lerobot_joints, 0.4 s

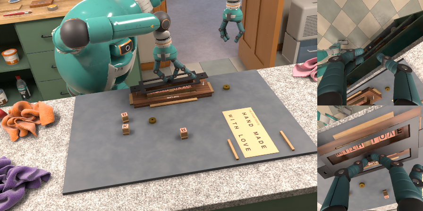R joints 136 61 -95 108 111 -77 43, 474 -94 958, 4 3 -100, 88 48 5, 52, tips 0 -13 146, 12 9 148, -12 102 130. L joints 127 83 -94 93 -72 88 34, 535 328 964, 1 0 -100, 100 -2 1, 30, tips 0 24 146, 12 -23 147, -12 -23 147. Torso joints 391. Base. Camera 1116 -920 1605, -52 61 -60, 80 60 -9
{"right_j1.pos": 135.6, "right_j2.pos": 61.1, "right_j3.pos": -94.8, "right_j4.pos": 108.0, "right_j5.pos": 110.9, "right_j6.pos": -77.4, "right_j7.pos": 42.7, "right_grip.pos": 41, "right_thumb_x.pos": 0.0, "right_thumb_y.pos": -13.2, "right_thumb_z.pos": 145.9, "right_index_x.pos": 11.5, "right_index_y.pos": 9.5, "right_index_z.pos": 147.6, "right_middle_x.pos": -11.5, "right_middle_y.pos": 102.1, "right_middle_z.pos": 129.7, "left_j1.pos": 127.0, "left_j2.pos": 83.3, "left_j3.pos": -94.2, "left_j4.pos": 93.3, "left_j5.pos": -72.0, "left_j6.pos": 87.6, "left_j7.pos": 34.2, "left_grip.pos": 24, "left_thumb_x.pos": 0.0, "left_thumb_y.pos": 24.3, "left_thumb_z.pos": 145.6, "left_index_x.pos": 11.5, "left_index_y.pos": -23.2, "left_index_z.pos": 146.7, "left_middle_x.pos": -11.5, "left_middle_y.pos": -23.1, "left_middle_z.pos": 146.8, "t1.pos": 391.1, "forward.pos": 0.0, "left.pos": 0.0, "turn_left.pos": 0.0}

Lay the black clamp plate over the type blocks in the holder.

{"right_j1.pos": 135.6, "right_j2.pos": 60.5, "right_j3.pos": -94.3, "right_j4.pos": 108.4, "right_j5.pos": 111.0, "right_j6.pos": -76.8, "right_j7.pos": 43.9, "right_grip.pos": 29, "right_thumb_x.pos": 0.0, "right_thumb_y.pos": -5.4, "right_thumb_z.pos": 142.9, "right_index_x.pos": 11.5, "right_index_y.pos": -2.8, "right_index_z.pos": 142.3, "right_middle_x.pos": -11.5, "right_middle_y.pos": 104.0, "right_middle_z.pos": 128.5, "left_j1.pos": 127.0, "left_j2.pos": 83.4, "left_j3.pos": -94.2, "left_j4.pos": 93.4, "left_j5.pos": -71.9, "left_j6.pos": 87.5, "left_j7.pos": 34.2, "left_grip.pos": 25, "left_thumb_x.pos": 0.0, "left_thumb_y.pos": 24.0, "left_thumb_z.pos": 145.5, "left_index_x.pos": 11.5, "left_index_y.pos": -22.5, "left_index_z.pos": 146.7, "left_middle_x.pos": -11.5, "left_middle_y.pos": -22.4, "left_middle_z.pos": 146.8, "t1.pos": 391.2, "forward.pos": 0.0, "left.pos": 0.0, "turn_left.pos": 0.0}
